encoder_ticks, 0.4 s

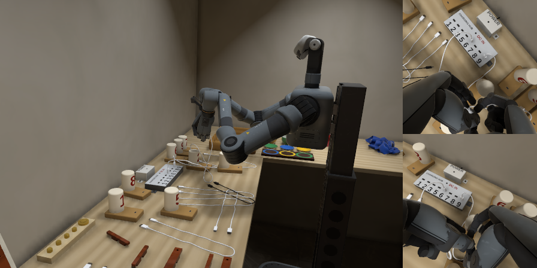R joints 49 23 -31 98 57 -106 59, 546 -6 182, -55 22 -81, 84 13 -53, 0, tips 15 33 109, 25 54 110, 6 45 63, -14 43 56. L joints 46 37 -37 118 62 -101 163, 545 14 199, 17 -77 -62, -5 -63 77, 16, tips 17 -29 124, 25 -62 125, 6 -62 124, -13 -40 66. Torso joints 696. Base. Camera 49 1438 607, 32 -91 -26, -94 -34 3
2607,2304,1691,3163,2698,838,2719,0,15,33,109,25,54,110,6,45,63,-14,43,56,2569,2472,1622,3386,2759,902,3901,16,17,-29,124,25,-62,125,6,-62,124,-13,-40,66,696,0,0,2048

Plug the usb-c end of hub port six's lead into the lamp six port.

2608,2304,1692,3162,2698,837,2718,0,19,46,102,24,44,104,6,45,64,-14,43,56,2569,2472,1620,3386,2758,903,3901,0,17,-37,123,25,-55,125,6,-61,125,-13,-40,67,696,0,0,2048
